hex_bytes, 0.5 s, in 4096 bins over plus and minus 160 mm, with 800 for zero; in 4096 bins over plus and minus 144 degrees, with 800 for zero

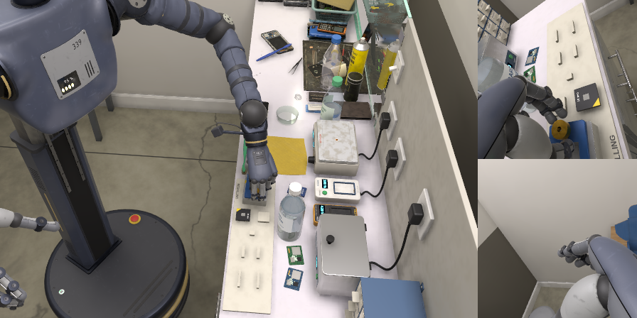R -289 597 350, 83 54 -13, -13 -3 -99, 96, tips 15 -12 123, 21 106 124, 4 106 125, -13 107 122, -28 104 102. L 49 1037 831, -1 100 1, -23 -1 97, 27, tips 15 -26 124, 24 -68 126, 6 -68 125, -10 -42 64, -21 -38 58. Base. Camera 1097, 0 74 68, 100 -1 0

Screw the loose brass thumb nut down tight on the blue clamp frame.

8008008008008008000008008008008008008008008008008008008008008008008007F87FF8048034FBB8580080080080080080080080080080181480F7FA7F3814800800800
